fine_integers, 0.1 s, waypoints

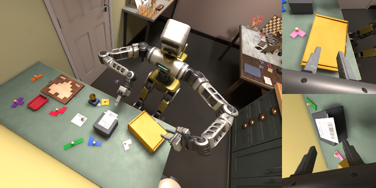R 485 -89 132, 81 14 -57, -57 -9 -82, 56. L 480 257 196, -9 -70 -71, -99 15 -3, 36. Base. Camera 799 219 875, -53 -26 -81, -59 80 12
48508,-8914,13191,-17474,14850,-7679,5642,47993,25673,19622,16038,-18878,6909,3564,0,0,0

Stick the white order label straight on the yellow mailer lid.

52023,-9371,10703,-17481,14836,-7665,5642,48007,25639,19568,16140,-18970,6815,3564,-44,-13,-7
